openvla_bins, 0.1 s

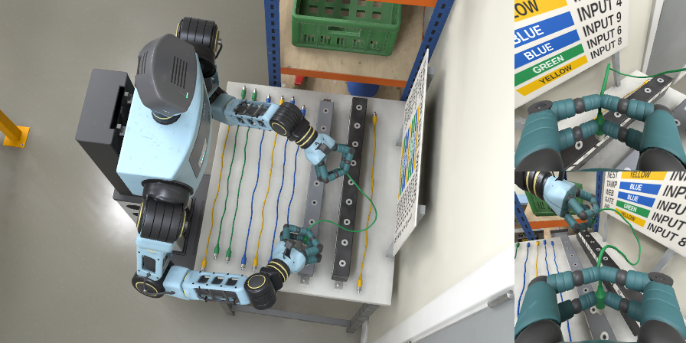R 138 156 1704, 59 -60 54, 81 50 -32, 0, tips 19 -5 106, 19 5 107, -19 11 107, -19 -11 107. L 237 7 1733, 74 64 21, -65 76 -1, 0, tips 19 6 107, 19 -5 108, -19 -10 107, -19 9 107. Base. Camera 1849, -4 -33 -94

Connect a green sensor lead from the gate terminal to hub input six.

129 128 135 136 133 130 0 128 128 128 128 128 128 128 128 128 128 128 128 131 135 128 115 133 126 0 128 128 128 128 128 128 128 128 128 128 128 128 128 128 128
